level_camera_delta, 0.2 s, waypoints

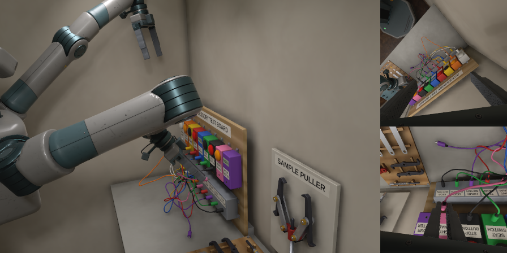R 9 496 1046, 63 77 4, -6 0 100, 13. L -162 86 1394, 22 97 -6, 28 0 96, 128. Base. Camera 1572, -2 28 96, 100 6 0

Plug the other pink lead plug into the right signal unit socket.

R517493505501474494487 L501500500 B500500500
